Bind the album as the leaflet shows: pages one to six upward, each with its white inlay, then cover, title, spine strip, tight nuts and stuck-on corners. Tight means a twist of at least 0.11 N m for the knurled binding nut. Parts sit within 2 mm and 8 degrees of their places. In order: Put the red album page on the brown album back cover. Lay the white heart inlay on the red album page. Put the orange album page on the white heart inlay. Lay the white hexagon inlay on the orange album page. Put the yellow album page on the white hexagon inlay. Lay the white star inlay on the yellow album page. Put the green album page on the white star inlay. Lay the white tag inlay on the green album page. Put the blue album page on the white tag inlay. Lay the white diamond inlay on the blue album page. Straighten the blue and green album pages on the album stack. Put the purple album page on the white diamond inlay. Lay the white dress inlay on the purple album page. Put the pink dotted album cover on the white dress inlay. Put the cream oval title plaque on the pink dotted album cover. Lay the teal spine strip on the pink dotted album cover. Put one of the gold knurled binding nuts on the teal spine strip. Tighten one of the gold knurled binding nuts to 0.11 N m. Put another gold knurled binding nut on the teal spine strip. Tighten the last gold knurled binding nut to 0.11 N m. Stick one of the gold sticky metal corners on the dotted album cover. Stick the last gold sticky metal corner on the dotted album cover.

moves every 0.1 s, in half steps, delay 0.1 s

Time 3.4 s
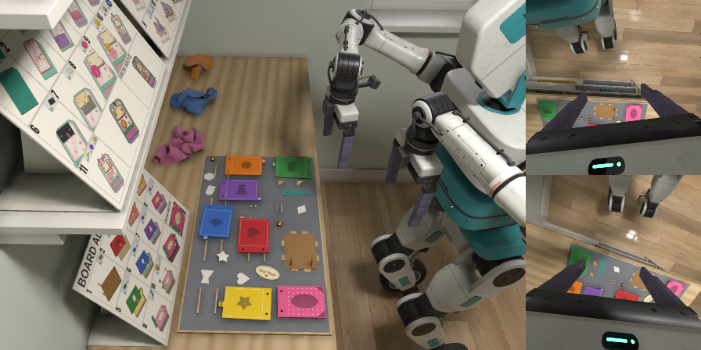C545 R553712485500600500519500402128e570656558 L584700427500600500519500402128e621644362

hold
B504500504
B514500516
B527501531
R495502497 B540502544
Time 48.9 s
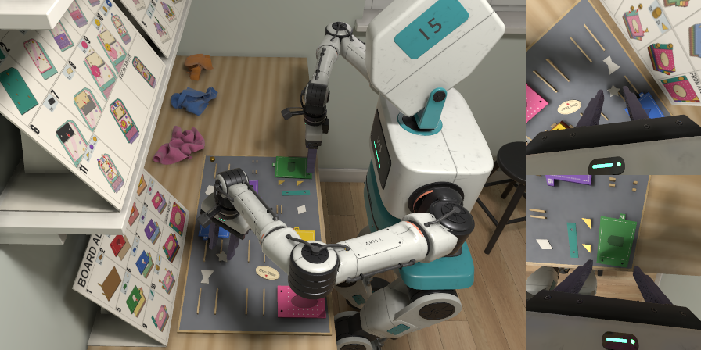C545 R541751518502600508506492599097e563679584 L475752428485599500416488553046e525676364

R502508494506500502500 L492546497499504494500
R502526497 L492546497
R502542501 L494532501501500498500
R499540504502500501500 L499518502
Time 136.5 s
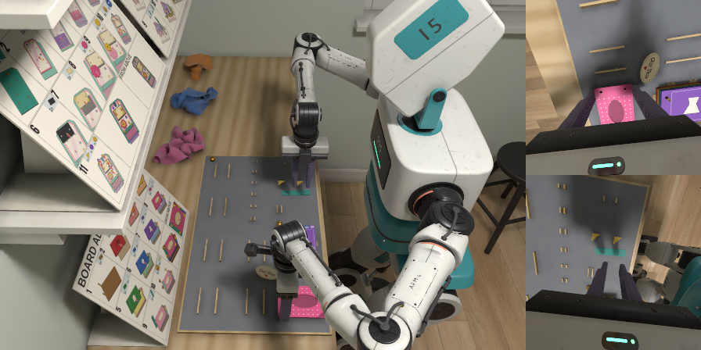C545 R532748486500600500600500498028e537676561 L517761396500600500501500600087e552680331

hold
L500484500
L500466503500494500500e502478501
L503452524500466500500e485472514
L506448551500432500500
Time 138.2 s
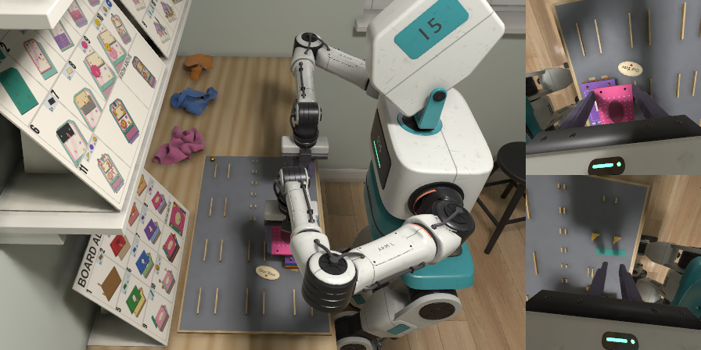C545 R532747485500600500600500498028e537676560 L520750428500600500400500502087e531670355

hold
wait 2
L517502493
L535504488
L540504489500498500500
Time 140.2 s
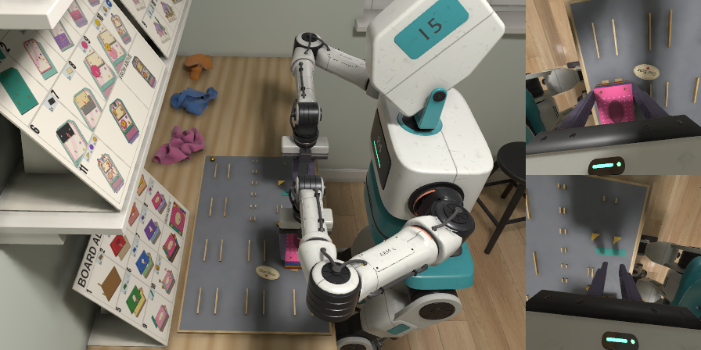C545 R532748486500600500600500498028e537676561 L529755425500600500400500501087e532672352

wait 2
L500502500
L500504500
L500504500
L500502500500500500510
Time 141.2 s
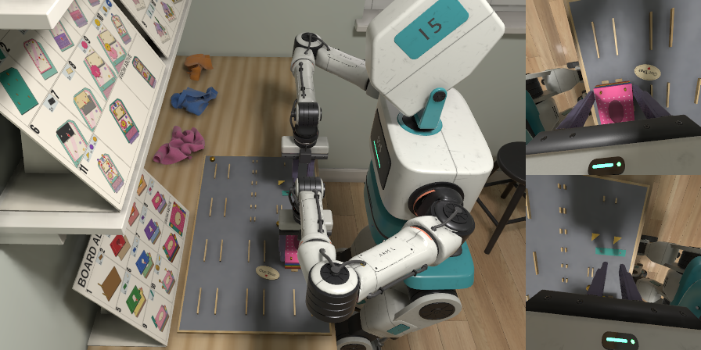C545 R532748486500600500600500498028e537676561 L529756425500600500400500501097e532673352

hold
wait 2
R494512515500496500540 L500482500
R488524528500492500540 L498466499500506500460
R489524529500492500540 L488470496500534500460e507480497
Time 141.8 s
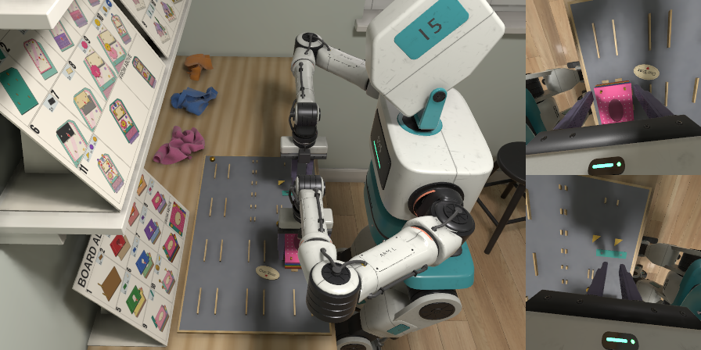C545 R531749488500600500600500500028e537676562 L529753425500600500400500502097e532672352

R492518521500496500540 L471484492500566500460
R495510511500498500540 L462492488500590500500
R497504505502498501540 L459496486500602500460
R499502502502500501529 L456500486500606500474e504506491
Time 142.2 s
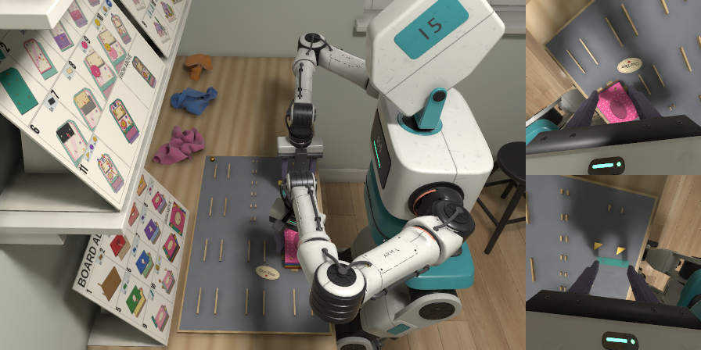C545 R529753492501600500600499504068e540679566 L523749423500600500415500553061e534671350

L456502486500608500500e502502497
L456506486502608501500e502508497
L458510487502604501500e502512494
L462510488500592503500
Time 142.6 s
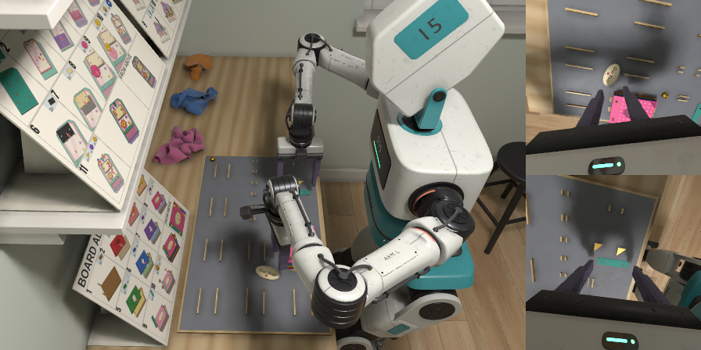C545 R529753492500600500600500503097e540679566 L513750420501600500481500598046e534672349

L470510491499576502500
L479508492499552502500
L486506495500534500500
L492504497502518501500
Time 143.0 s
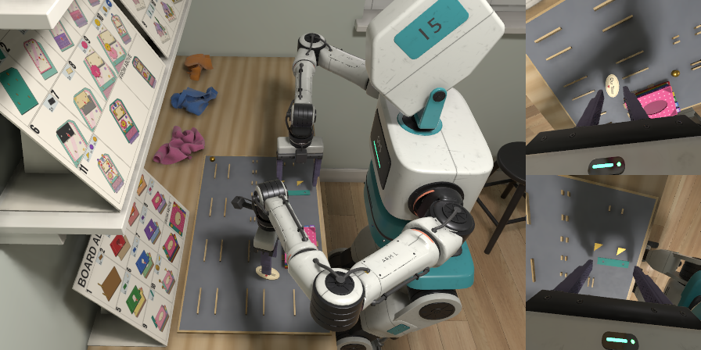C545 R529753492500600500600500503097e540679566 L507752418500600500530500595046e534675349

L497502500502508501500
L500500500500502500500
hold
hold
hold
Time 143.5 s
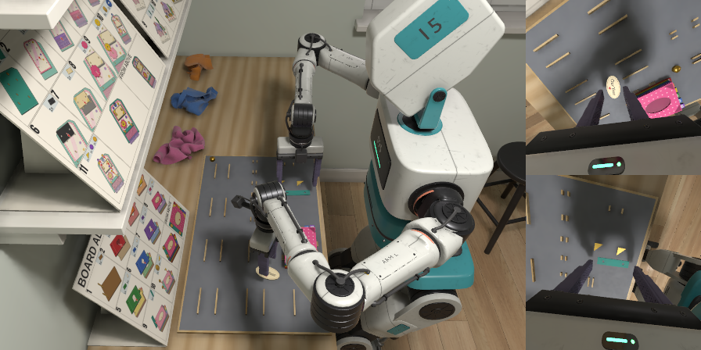C545 R529753492500600500600500503097e540679565 L506753418500600500536500593046e534675349

hold
R500522497 L500522500
R500542497 L500544500
R500544500 L500546500
R499532502499498502500 L500532500e497506505
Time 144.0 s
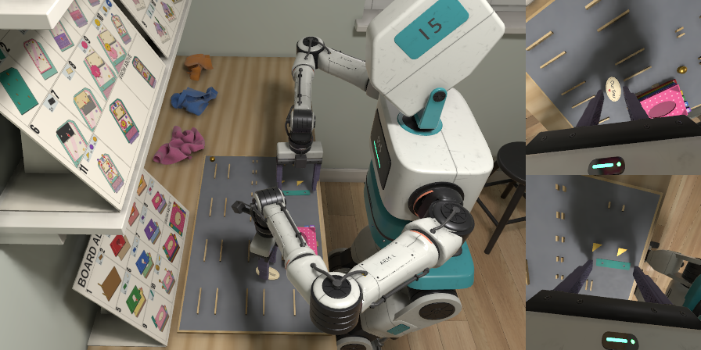C545 R529760491500600500600500503097e540683565 L506760418500600500536500593046e533679349

R500520500 L500520500e498504503
R500510500 L498510499e500504500
R500504500
R500502500500500500492 L500500500500500500493
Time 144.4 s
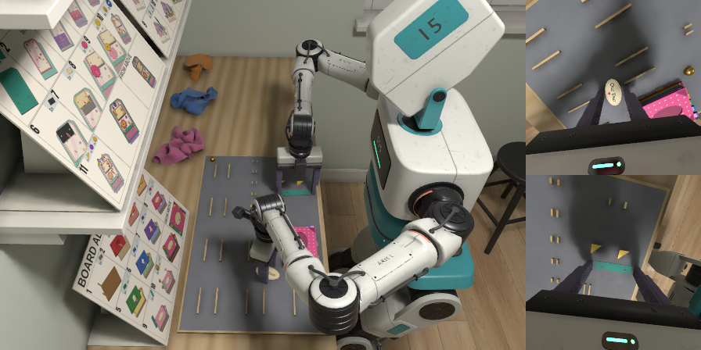C545 R529763491500600500600500504097e540684565 L506763418500600500536500593046e533679349

hold
hold
hold
R500500500500500500494 L500500500499500502493
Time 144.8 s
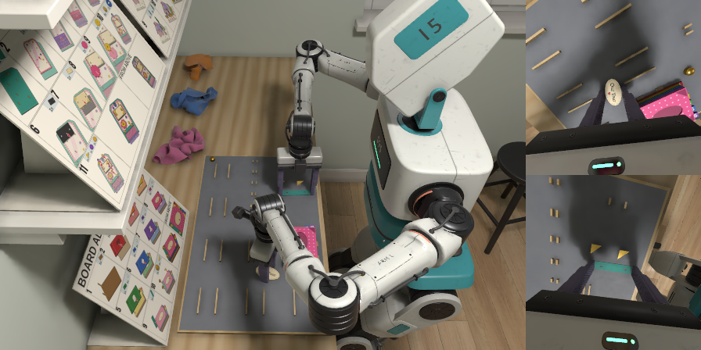C545 R529763491500600500600500504089e540684565 L506763418500600500536500593039e533679349

hold
L500502500500500500492
R500500500500500500490
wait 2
L500486500
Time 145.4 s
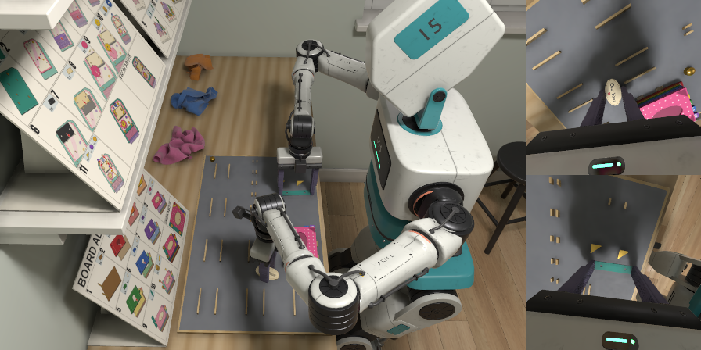C545 R529763491500600500600500504087e540684565 L506763418500600500536500593036e533679349

L500470500
L500454500
L503448502500494500500
L514458512500466500500
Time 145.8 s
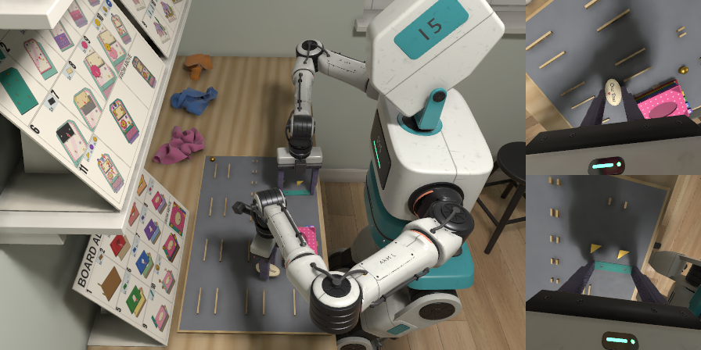C545 R529763491500600500600500504087e540684565 L506755418499600500535500594036e534675349

L527472524500434500500e494480513
L537480534500412500500e490480518
L544484538501398498500e487482525
L546492539501394498500e486484527
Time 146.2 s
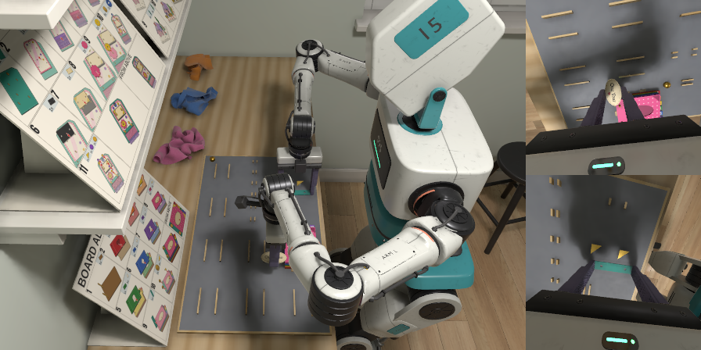C545 R529763491500600500600500504087e540684565 L513749424499600500483500598036e532671352

L544498538501394498500e484486533
L544506538501392498500e484494530
L543512540501394498500e482494536
L537516534500408500500
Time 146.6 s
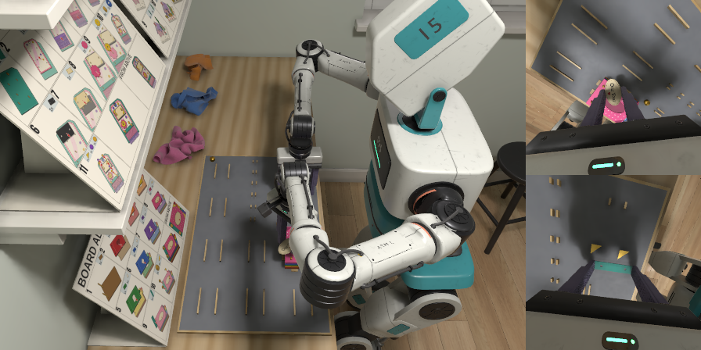C545 R529763491500600500600500504087e540684565 L523749432500600500416500555036e528669359

L530516526500426500500
L523516519501448498500
L514510512501466498500
L505506506501482498500
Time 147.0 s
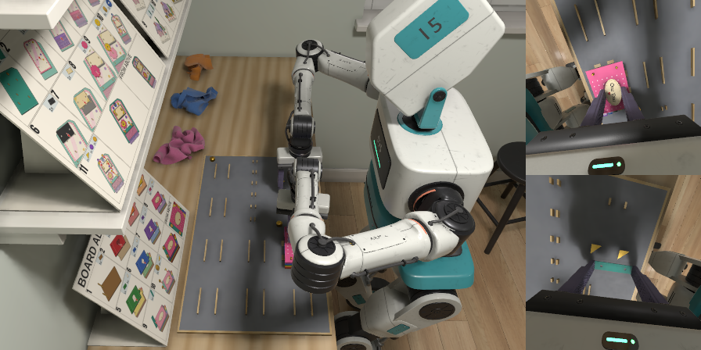C545 R529763491500600500600500504087e540684565 L528753438500600500400500508036e526670364

L503502502500492500500
hold
hold
hold
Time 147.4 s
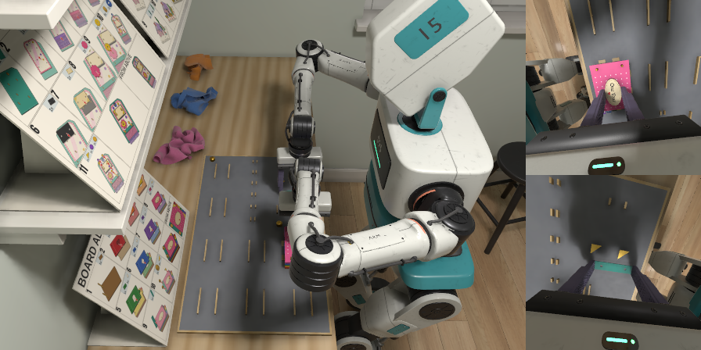C545 R529763491500600500600500504087e540684565 L529753438500600500400500502036e526670365

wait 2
L500504500
L500506500
L500506500
L500506500
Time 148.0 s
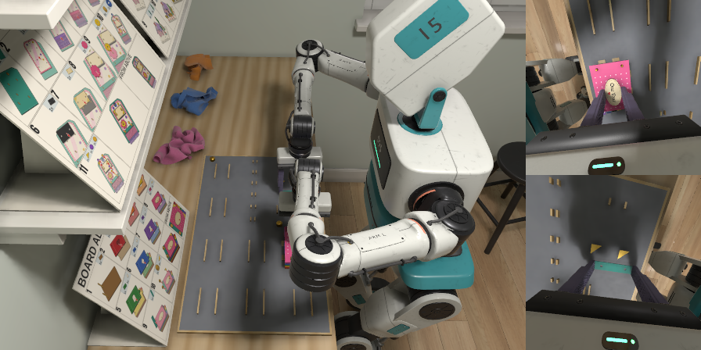C545 R529763491500600500600500504087e540684565 L529754438500600500400500502036e526670365

hold
L500502500500500500510
L500500500500500500508
hold
hold
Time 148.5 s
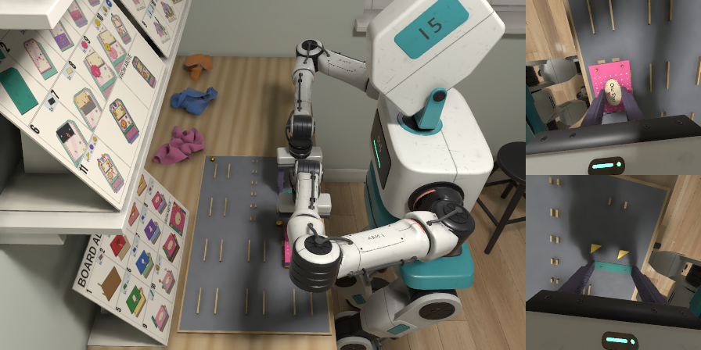C545 R529763491500600500600500504087e540684565 L529754438500600500400500502036e525671365

hold
hold
hold
L500496500
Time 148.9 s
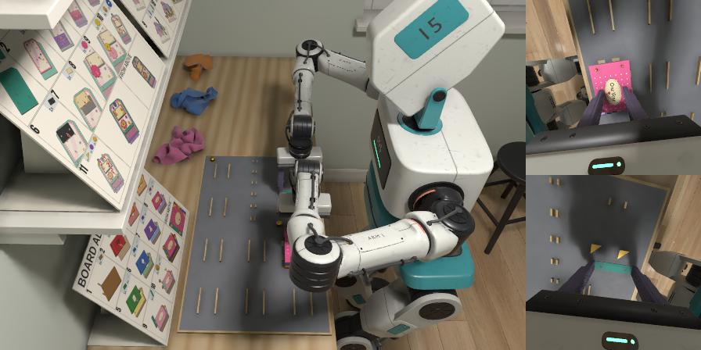C545 R529763491500600500600500504087e540684565 L529754438500600500400500502044e525671365

L500490500
L500486500
L501486498
L501492498
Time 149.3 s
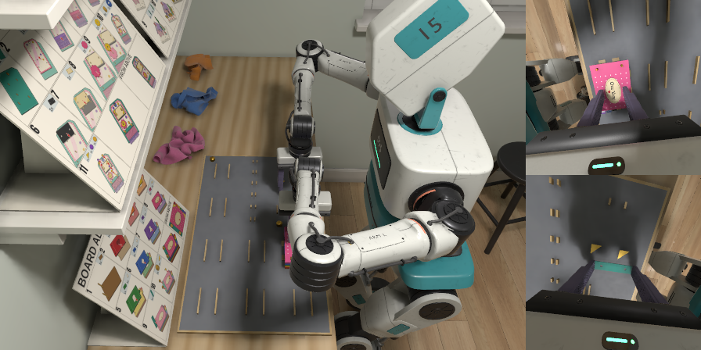C545 R529763491500600500600500504087e540684565 L529752438500600500400500502044e526670365

L500498500
hold
hold
R500474500 L483494486500490500481
R500450493 L463488466500476500500
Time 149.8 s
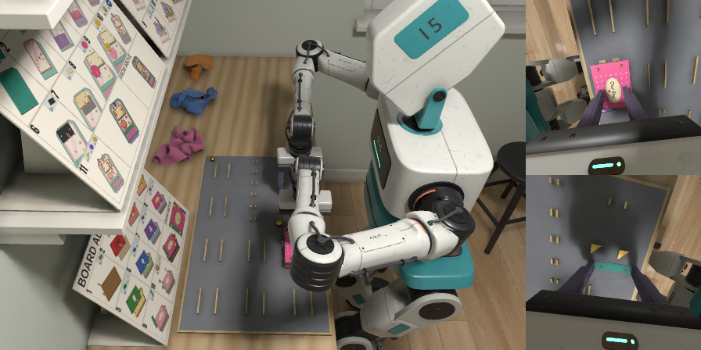C545 R529761491500600500600500504087e540683565 L528751437500600500400500499044e526669363

R500456458500502500500 L441482449500464500500e526490452
R499470418e445480425 L426480435500454500500e531490449
R497476390501502498500e436480394 L419482428500450500500e531496449
R497478376500504500500e440486380 L419486428500448500500e528500456
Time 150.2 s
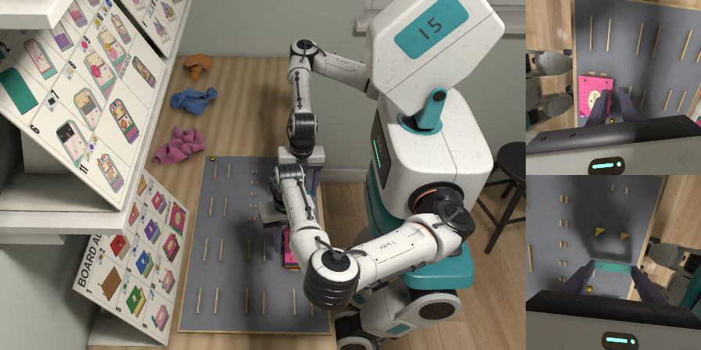C545 R529753479500600500600500503087e534680557 L515747426500600500404500471025e531668355

R499484370e452492371 L419492428499448502500
R499488370497504500500e466494371 L419496428499448502500
R497494368 L419500428499448502500
R498498371497502500500 L420504429499450502500
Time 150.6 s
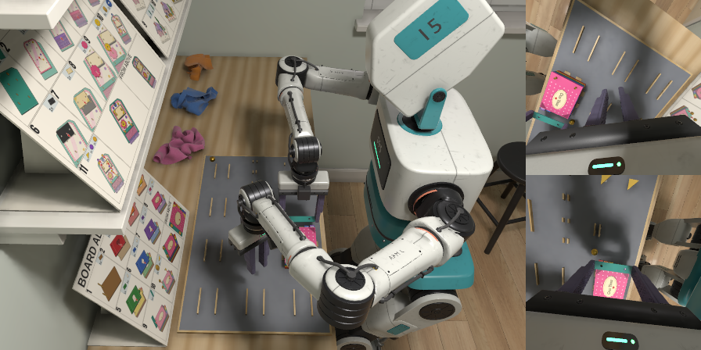C545 R529750447501600501600499500087e522677521 L495746407500600500426500432025e537669346

R498504388497502500500 L431506442499458502500
R497506410 L446508455500468500500
R498506437498502503500 L466506471499480502500
R497504459 L482502485499490502500
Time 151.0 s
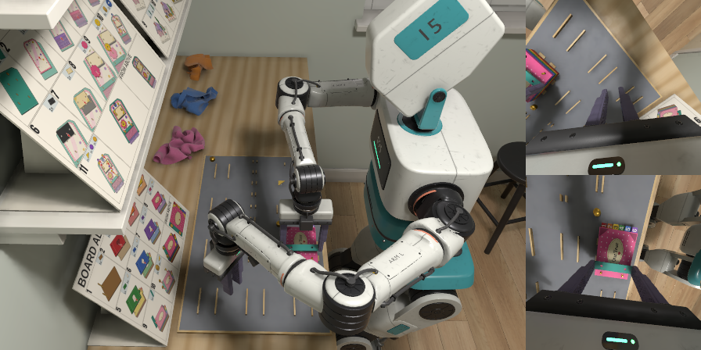C545 R529751427500600501600500499087e523679501 L483747397501600500446501416025e537671346

R498504479 L492500494499496502500
R499502492498500499500
hold
hold
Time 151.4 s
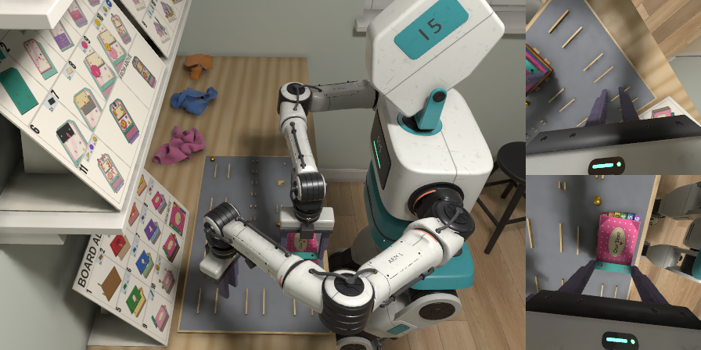C545 R529751424500600500600500498087e523679499 L482747396500600500447500415025e537671346

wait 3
R500502500
R498506499
R498512499
R500514500
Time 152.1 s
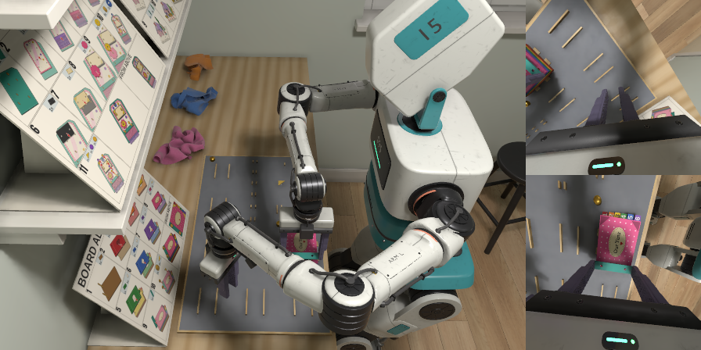C545 R529752424500600500600500498087e523680499 L482747396500600500447500415025e537671346

R500512500499500502500
R500510500
R500506500
hold
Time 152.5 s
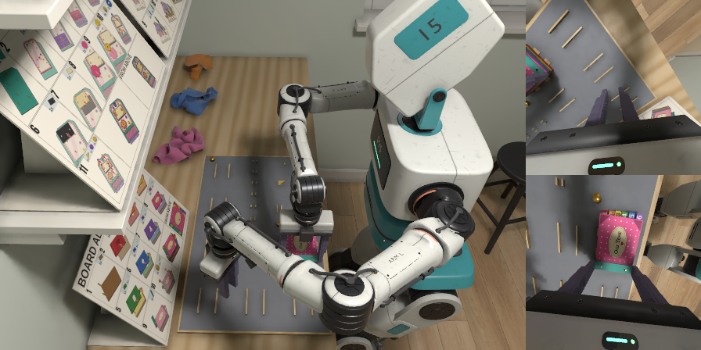C545 R529754424500600499600500498087e523681499 L482747396500600500447500415025e537671346

hold
R497502500
R496502499
R497502498
R499502494
R502502497e501494496
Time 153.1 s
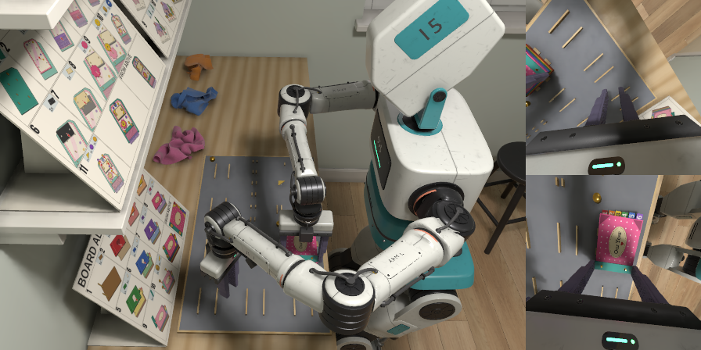C545 R529754423500600500600500498087e523681498 L482747396500600500447500415025e537671346

R504502498
R506502502
R505502503
R501502506 L500500500
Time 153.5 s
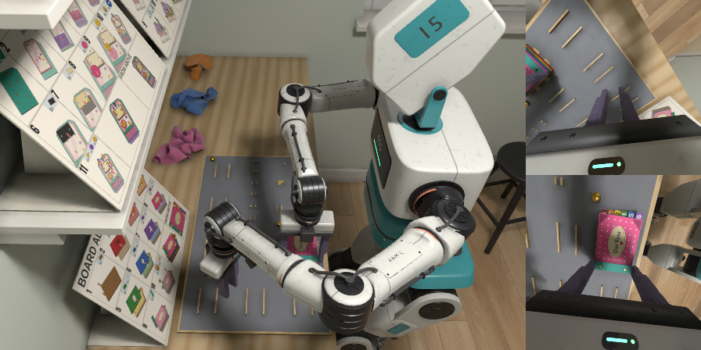C545 R529754423499600499600501498087e523680499 L482747396500600500447500415025e537671346

R500502507
R497502505
R495502504
R492502501
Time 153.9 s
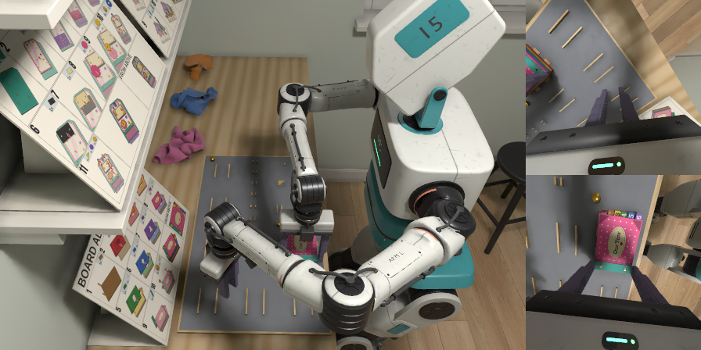C545 R529754424500600499600500498087e523680499 L482747396500600500447500415025e537671346

R494502498
R498502499
R500502500
hold
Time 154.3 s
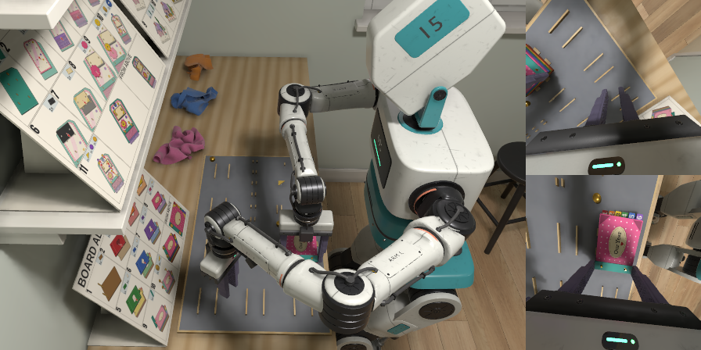C545 R529754424500600500600500498087e523681499 L482747396500600500447500415025e537671346

R500502500
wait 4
R500500500500500500510
R500500500500500500505
hold
hold
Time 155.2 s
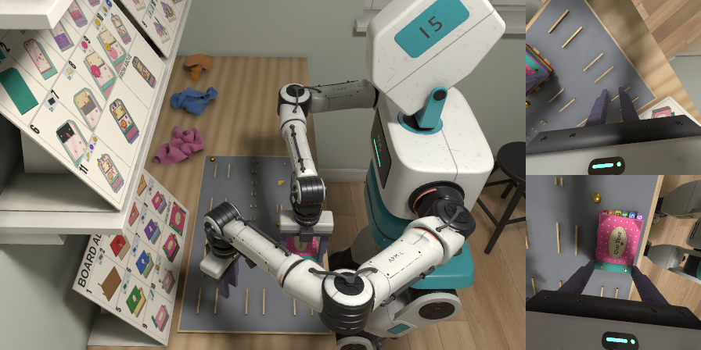C545 R529755424500600499600500498087e523681499 L482747396500600500447500415025e537671346

hold
hold
hold
hold
R500482500
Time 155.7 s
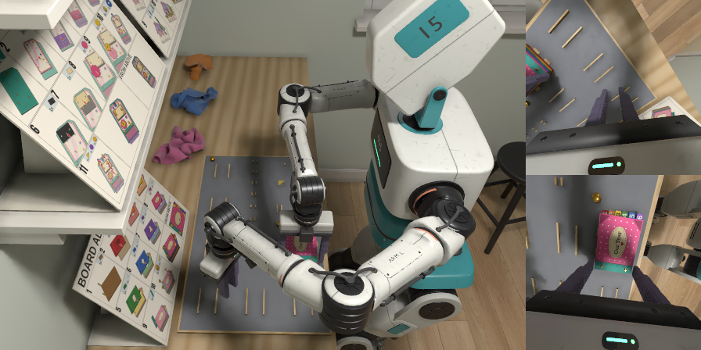C545 R529755424500600499600500498092e523681499 L482747396500600500447500415025e537671346

R497468505500498500460
R477470536500494500460
R456478569500490500460
R440482595500486500500
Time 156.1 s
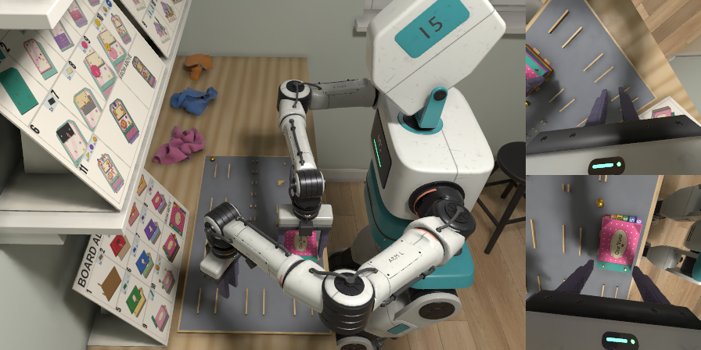C545 R525749429499600499600501502092e522678507 L482747396500600500447500415025e537671346

R432484607501484498500e499490602 L502500504
R429486611501484498460e507486601 L513496524
R431488613503484500473e514494595 L526492550e492488514
R431492613503484500500e517502588 L542490579e483482527
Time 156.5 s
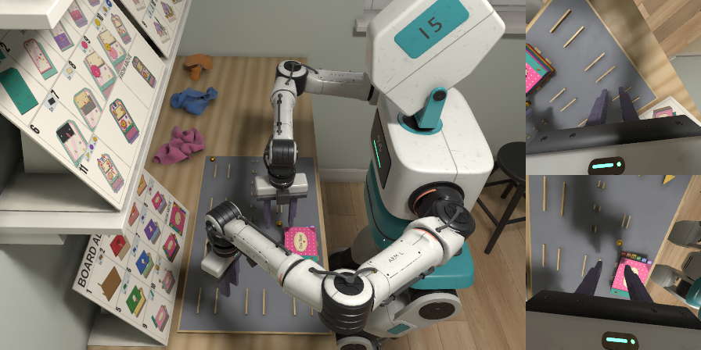C545 R510746452500600499599500514052e523676530 L484747400500600500447500415025e536670347

R429496611502484501500e521502581 L554490601e474484540
R429502611502484501500e524504573 L558496609e469488551
R429504611502484501500e524506563 L559500610e467488560
R429508611500484500500e524508553 L559504610e466492569
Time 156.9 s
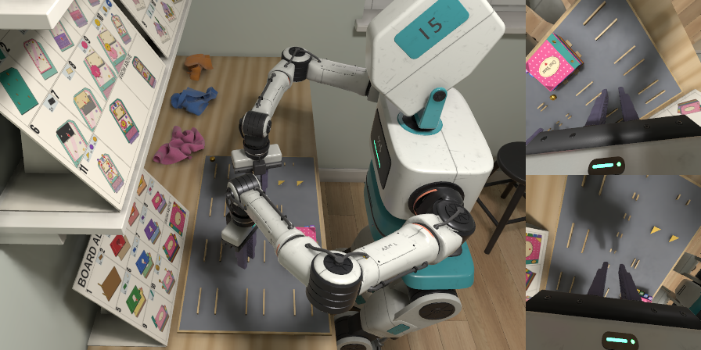C545 R494745477500600499597500526026e528678546 L495745422500600499447499415025e529667358

R429510611500484500500e522508545 L558510612e467496575
R429514611502484501500e517510534 L559518610e469500583
R429518611502484501500e514510525 L557520606e473502586
R430524610502484501500 L548520588
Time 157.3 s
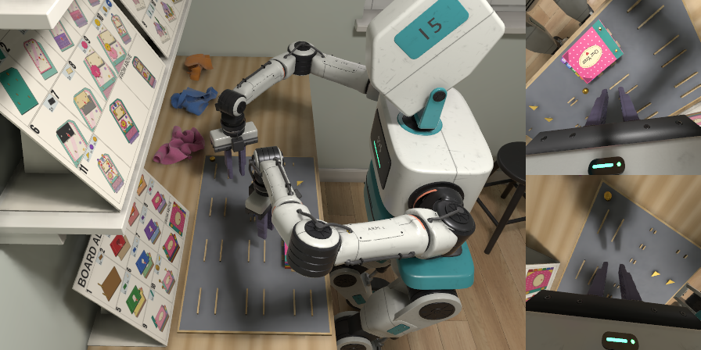C545 R480747498501600499593500536026e532679553 L507748443500600499447499415025e524666372

R431524605502484501500 L534516566
R439522589500486503500 L520510541
R451520573500488503500 L511508520
R464516551 L503514507
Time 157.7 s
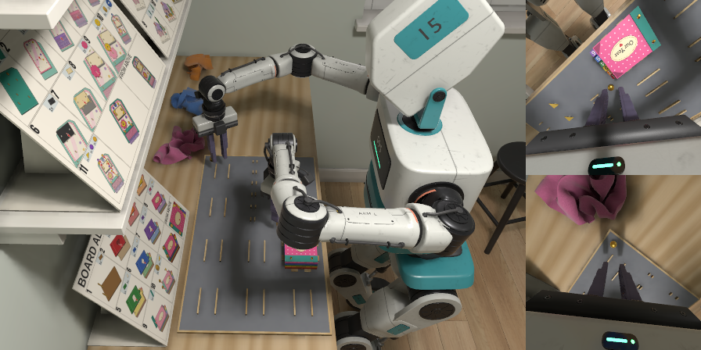C545 R466752521501600499589499546026e533683555 L515751459500600499447499415025e521667386

R477510530502496501500 L502520501
R488506514 L500516500
R494502505 L500508500
hold
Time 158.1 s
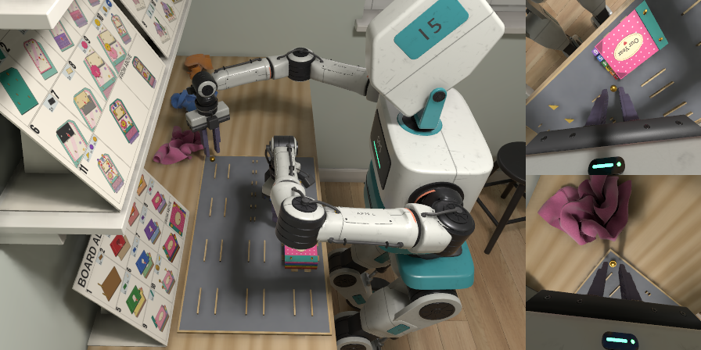C545 R460755530501600500587499550026e531684553 L515755460500600500447500415025e520669387

hold
hold
hold
hold
R501514498502498501500 L500516500
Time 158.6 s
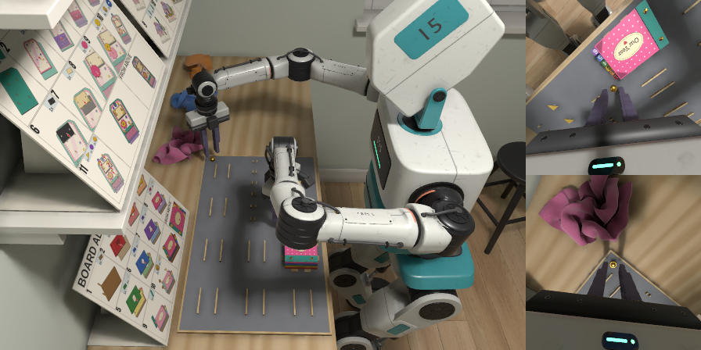C545 R460755530501600500587500550026e531684553 L515755460500600500447500415025e520669387

R501528496502496501500 L501530498
R501534498 L500532500
R501530498 L500528500
R500520500e503502500 L500520500
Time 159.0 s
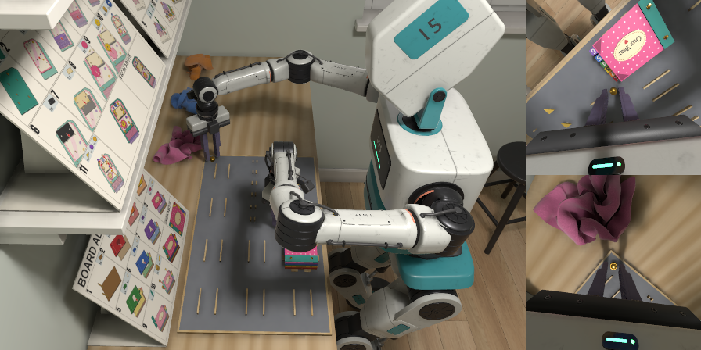C545 R460760529500600501586500551026e531687553 L515760460500600500447500415025e519673387

R500512500 L500512500
hold
R500504500500500500482 L500502500500500500482
R498500499
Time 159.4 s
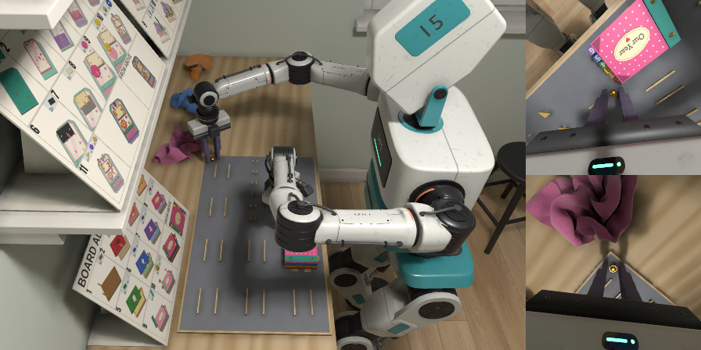C545 R460763529500600501586500551026e531687552 L515763460500600500447500415025e519673388

L500500500
hold
hold
hold
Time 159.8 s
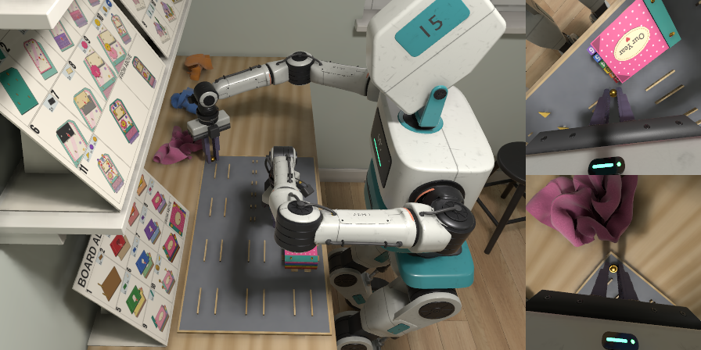C545 R460763529500600501586500551017e531687552 L515763460500600500447500415016e519673388

hold
hold
L500484500
L500468500
L500452500
